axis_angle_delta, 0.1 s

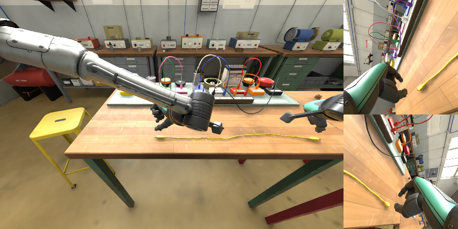R 479 -514 930, -7 -58 -81, 96 -27 11, 10, tips 15 29 124, 16 65 126, 6 44 74, -10 40 66, -21 39 60. L 489 51 929, 9 59 -80, -99 -2 -13, 10, tips 15 -29 125, 15 -64 125, 7 -44 74, -10 -40 66, -22 -39 59. Base. Head 0 27. Camera 189 0 1222, 77 0 -64, 0 -100 0

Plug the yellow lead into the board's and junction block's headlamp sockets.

right position: -0.8 -2.1 -2.3; rotation: -0.81 0.50 0.31 8.0; gripper: 1.0; thumb: 0.0 0.0 0.1; index: 0.0 0.0 0.0; middle: 0.0 0.0 0.1; ring: 0.0 0.0 0.0; little: 0.0 0.0 0.0
left position: -1.1 -0.8 -2.2; rotation: 0.85 0.37 -0.37 8.2; gripper: 1.0; thumb: 0.0 0.0 -0.1; index: 0.0 0.0 0.0; middle: 0.0 0.0 0.0; ring: -0.1 0.0 0.0; little: 0.0 0.0 0.0
base: 0.0 0.0 0.0
